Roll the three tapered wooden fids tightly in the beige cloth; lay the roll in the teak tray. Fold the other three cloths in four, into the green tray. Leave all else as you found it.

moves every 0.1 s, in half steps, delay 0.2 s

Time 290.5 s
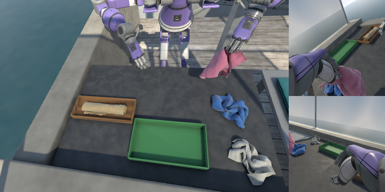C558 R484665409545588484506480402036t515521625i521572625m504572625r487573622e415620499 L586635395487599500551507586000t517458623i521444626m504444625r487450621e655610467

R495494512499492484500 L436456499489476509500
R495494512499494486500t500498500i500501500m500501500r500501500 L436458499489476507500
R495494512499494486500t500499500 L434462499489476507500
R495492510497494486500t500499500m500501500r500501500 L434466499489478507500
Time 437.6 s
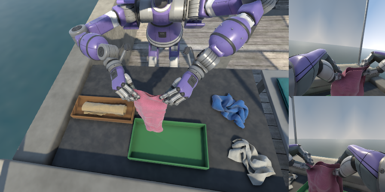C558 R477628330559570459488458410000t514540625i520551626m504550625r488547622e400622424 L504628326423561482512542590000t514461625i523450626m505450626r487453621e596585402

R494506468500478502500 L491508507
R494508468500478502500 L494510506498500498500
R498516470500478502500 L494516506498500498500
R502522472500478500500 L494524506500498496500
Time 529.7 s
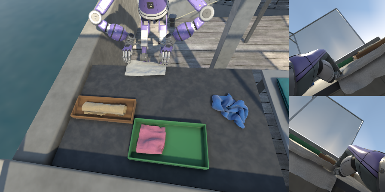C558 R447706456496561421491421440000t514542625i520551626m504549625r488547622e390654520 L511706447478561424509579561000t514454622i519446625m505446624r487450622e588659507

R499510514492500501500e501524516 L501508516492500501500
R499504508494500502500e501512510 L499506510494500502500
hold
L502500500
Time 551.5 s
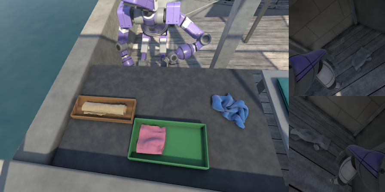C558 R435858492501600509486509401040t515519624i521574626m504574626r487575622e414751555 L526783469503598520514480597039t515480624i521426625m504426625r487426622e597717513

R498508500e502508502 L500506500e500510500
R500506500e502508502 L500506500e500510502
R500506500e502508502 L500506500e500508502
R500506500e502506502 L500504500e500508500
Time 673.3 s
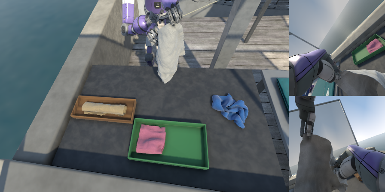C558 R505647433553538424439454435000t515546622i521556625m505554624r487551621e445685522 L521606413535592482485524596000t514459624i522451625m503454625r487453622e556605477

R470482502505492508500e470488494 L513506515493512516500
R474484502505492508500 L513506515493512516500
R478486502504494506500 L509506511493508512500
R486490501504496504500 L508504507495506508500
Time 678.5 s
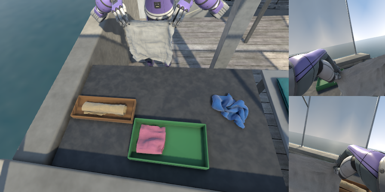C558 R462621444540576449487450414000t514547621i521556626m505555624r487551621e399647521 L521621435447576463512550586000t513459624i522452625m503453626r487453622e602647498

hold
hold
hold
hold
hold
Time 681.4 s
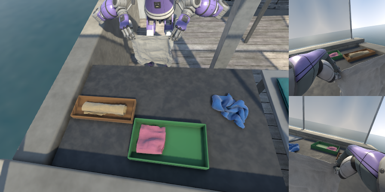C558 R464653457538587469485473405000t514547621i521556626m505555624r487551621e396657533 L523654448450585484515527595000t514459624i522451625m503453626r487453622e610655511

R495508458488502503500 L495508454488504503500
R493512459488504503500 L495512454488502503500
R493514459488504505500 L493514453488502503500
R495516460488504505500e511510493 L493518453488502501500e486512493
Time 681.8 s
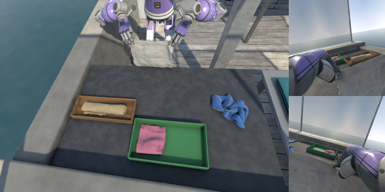C558 R463655446535585460484464408000t514547621i521556626m505555624r487551621e399660531 L521656436448582478517536592000t514459624i522451625m503453626r487453622e606659509

R495518460488504503500 L493516453486502501500e487510491
R495518462488504503500 L495516456488502503500
R495520460488504505500 L495520456488502503500
R495518460488504505500 L495520458486502503500
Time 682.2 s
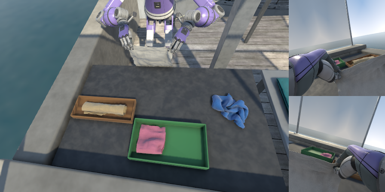C558 R461659437531582452482456412000t514547621i521556626m505555624r487551621e401662530 L520659426446579471518544588000t513459624i522452625m503453626r487453622e603661507

R495522462488502503500 L493522457486502503500
R495524462488502503500 L495522458488502503500
R495524462488504505500 L495524458488500503500
R497524460488502505500 L495526458488500503500
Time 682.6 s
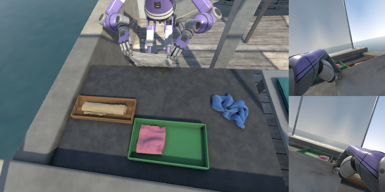C558 R460663429527579445482447417000t514547621i521556626m505555624r487551621e405666529 L518664416444575465518553583000t513459624i522452625m503453626r487453622e599664506

R495528460488502503500 L495528460488500503500
R495530462488502503500 L495526460488500503500
R495528464488502503500 L495530462488500501500
R495530464488502503500 L497530462488498501500
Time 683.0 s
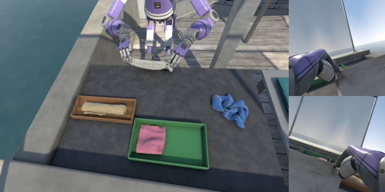C558 R459668421524575438483441421000t514547621i521556626m505555624r487551621e410670528 L517668408443571459517559579000t513459624i522452625m503453626r487453622e594667504

R495532464490502503500e525514494 L495532464490500503500
R495534464490502505500e527514492 L494534466490500503500
R494532466490502505500e531516492 L496534468490500503500
R498526476492500501500e526516496 L498526476492500501500
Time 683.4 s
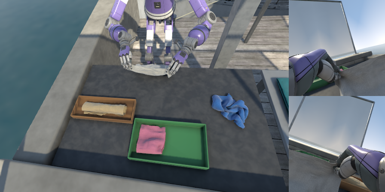C558 R458675412521570432484434427000t514547621i521556626m505555624r487551621e415674527 L516675400441566454516566573000t513459624i522452625m503453626r487453622e589667501

R499516484494500502500e518510497 L501516482
R499510492 L501508492498500500500
hold
L500500500
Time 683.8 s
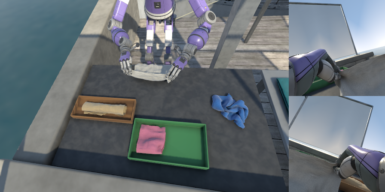C558 R457680407519567428485430431000t514547621i521556626m505555624r487551621e420677526 L515680394441563450516570570000t513459624i522452625m503453626r487453622e587664497

hold
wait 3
R500498502500498500500 L498500494500496500500
R500498506500496500500
R501496516502496498500 L499498510502496500500
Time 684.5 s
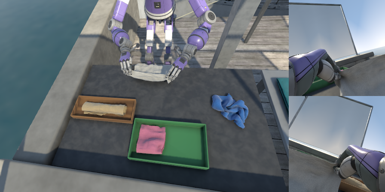C558 R457680406519566428485429431000t514547621i521556626m505555624r487551621e421677525 L515681393441563450516571569000t513459624i522452625m503453626r487453622e587663497

R504496526506496498500 L504492526504496500500
R506494532 L505494538506498500500
R504494532504500500500 L505492538504500498500
R504494530504500498500 L507496537504500498500
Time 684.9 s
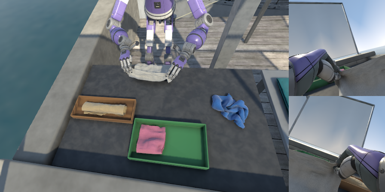C558 R458680410522568430487431429000t514547621i521556626m505555624r487551621e417676527 L515680396442564449513569571000t513459624i522452625m503453626r487453622e585670500

R504496532504498498500 L507496537
R504500534 L505500538
R504502534 L503502538500498500500
R504508534 L505506538
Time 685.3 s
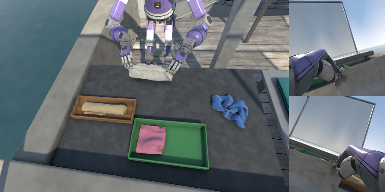C558 R459679417523570432487433427000t514547621i521556626m505555624r487551621e414676531 L517679404443565450514567573000t513459624i522452625m503453626r487453622e587675507

R504510532 L503508538
R506512532e488506525 L505512536
R506514534e488506527 L505514536
R504514534500498500500e494508530 L503516536
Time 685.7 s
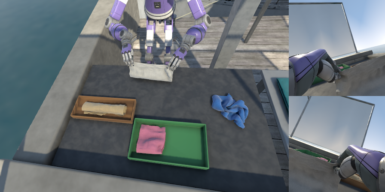C558 R459680424523570432487433427000t514547621i521556626m505555624r487551621e412679537 L518680412444566450513567573000t513459624i522452625m503453626r487453622e588680514

R504516532e498512530 L503518536
R504518530e498512530 L504520532
R504522530 L506522530
R504524530 L504522530
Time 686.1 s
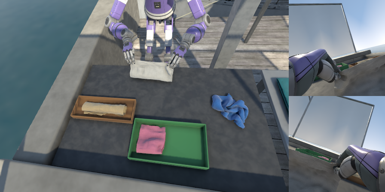C558 R461684432523570432487433427000t514547621i521556626m505555624r487551621e411680543 L519684421444566450513567573000t513459624i522452625m503453626r487453622e590683522

R504526528 L504526530500498500500
R504526526 L504526530
R504528526 L504528528
R504528528 L504528526
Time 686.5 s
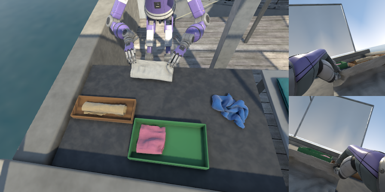C558 R462689438523570432487433427000t514547621i521556626m505555624r487551621e411683550 L520689427444565449512567573000t513459624i522452625m503453626r487453622e591686529

R502530526 L504530526
R502532524 L502532524
R502532522 L502532522
R501524516 L503524516
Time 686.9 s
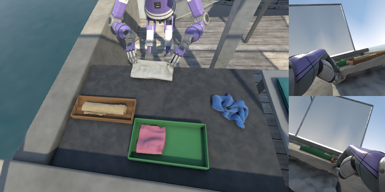C558 R462695444523570432487433427000t514547621i521556626m505555624r487551621e413686557 L521695433444565449512567573000t513459624i522452625m503453626r487453622e591688536

R501516510 L501516510
R502508504 L500508504
L500504502
R500500500
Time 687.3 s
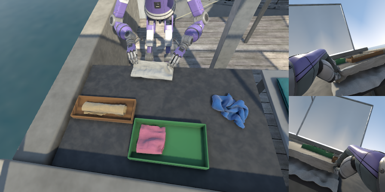C558 R463699447523570432487433427000t514547621i521556626m505555624r487551621e416688562 L521700436444565449512567573000t513459624i522452625m503453626r487453622e591689540

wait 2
R500504504498500502500 L500502502498500500500
R501506508 L502504504496498500500
R503510510496502504500 L501508508494498498500
R501510512494504504500e519512521 L501508510494498498500
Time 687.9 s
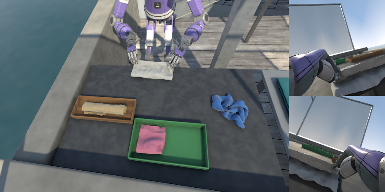C558 R463700447523570432487433427000t514547621i521556626m505555624r487551621e416689562 L521700436444565449512567573000t513459624i522452625m503453626r487453622e591689541

R501512514494504504500 L501508510492496497500
R503512514494502506500 L501510510492496499500
R503514514492502505500 L501510510492496499500
R503512512492504503500 L501510510494496498500
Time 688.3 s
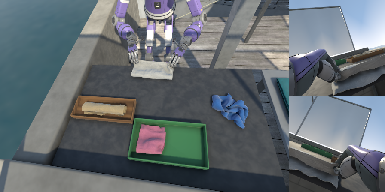C558 R463702450520567429488430430000t514547621i521556626m505555624r487551621e420691567 L522702438446564445512570570000t513459624i522452625m503453626r487453622e589691545

R501510510496504504500 L500508506494498498500
R499506508 L500504504496498500500
R500504504
hold
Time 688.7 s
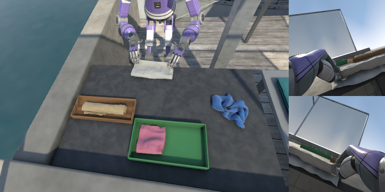C558 R464704452516565425489426434000t514547621i521556626m505555624r487551621e426694572 L522703440448561440511574567000t513459624i522452625m503453626r487453622e586693548

L500500500
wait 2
Rt503510496i499488495m500496499r500501500
R500500500498500500500t501498500i500497498m500501500r500505500
Rt501489503i500502500m500503501r500507500
Rt501488503i500502500m500504501r500507500
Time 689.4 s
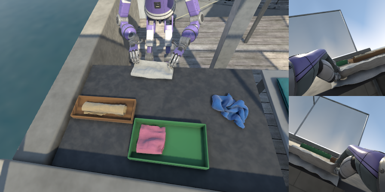C558 R464705453515565425489426434000t514547621i521556626m504555624r487551621e427694573 L522704440448561440510574566000t513459624i522452625m503453626r487453622e585693549

R500498500t501489503i500502500
Rt500493501i500503500m500503500r500504500
Rt500497500i500503500m500503500
Rt500499500
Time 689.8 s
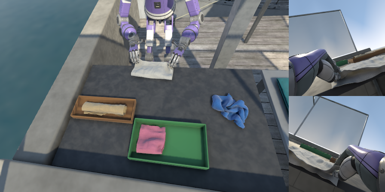C558 R464705453515564425489425434006t515537624i521558625m504558625r487558621e427695573 L522704440448561440510574566000t513459624i522452625m503453626r487453622e585693549

hold
Rt500498500i500503500m500503500r500503500
R500498500
Rt500498500
R500496500t500496500i500503500m500503500r500503500
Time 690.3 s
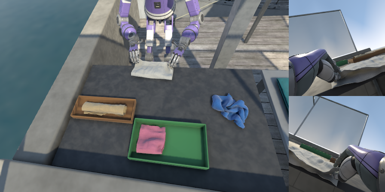C558 R464704453516564425489425434014t515532624i521561625m504562625r487562621e427695573 L522704440448561440510574566000t513459624i522452625m503453626r487453622e585693549

Rt500497500
R498496502t500495500i500505500m500504500r500505500
R496496506t500498500i500502500m500502500r500502500
R493496510t500495500i500505500m500505500r500505500
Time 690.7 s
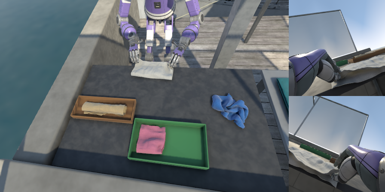C558 R464704453516564425489425434021t515529624i521565625m504565625r487565621e427694573 L522704440448561440510574566000t513459624i522452625m503453626r487453622e585693549

R491494511t500498500i500502500m500502500r500502500
R491494513t500494500i500505500m500505500r500506500
R491494515t500498500i500502500m500502500r500502500
R491494513t500495500i500504500m500504500r500504500
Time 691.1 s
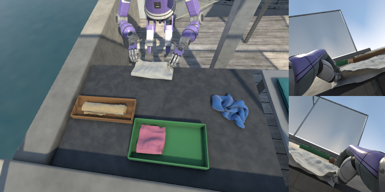C558 R463703455515564425489425434030t515524624i521570625m504570625r487570621e425694575 L522704440448561440510574566000t513459624i522452625m503453626r487453622e585693549

R493496508
hold
R498500500
hold
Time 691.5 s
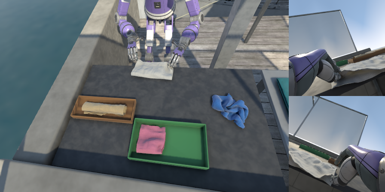C558 R461701457516564425489425434039t515520624i521574625m504574625r487574621e423692577 L522704440448561440510574566000t513459624i522452625m503453626r487453622e585693549

hold
R494500504
R488500505
R481502507498502496500
R477502508496502494500
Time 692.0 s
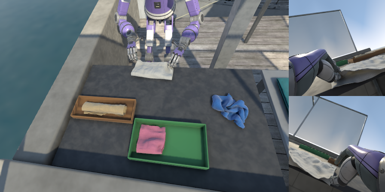C558 R460702458515564425489425434040t515519624i521574625m504574625r487575621e423692578 L522704440448561440510574566000t513459624i522452625m503453626r487453622e585693549

R475502510497504490500
R475502510497508486500
R479502513500512478500e534508526
R485502511500516472500i500501500m500501500e542512525
